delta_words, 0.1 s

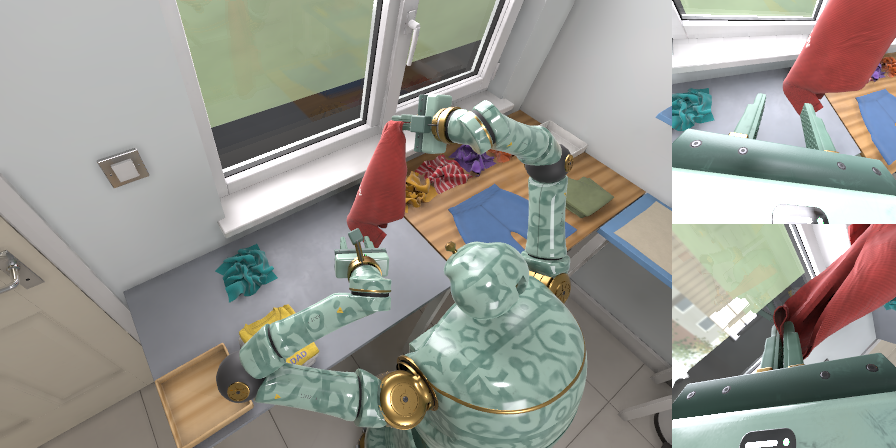R 162 489 670, -56 47 68, 1 83 -56, 3. L 80 705 492, -6 47 88, 100 0 7, 46. Base. Camera 1049, 4 79 61, 100 -5 0

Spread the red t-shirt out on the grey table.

R right 0 tipaway 5 ccw 5 tipright 7 close 2 L right 0 B500500500
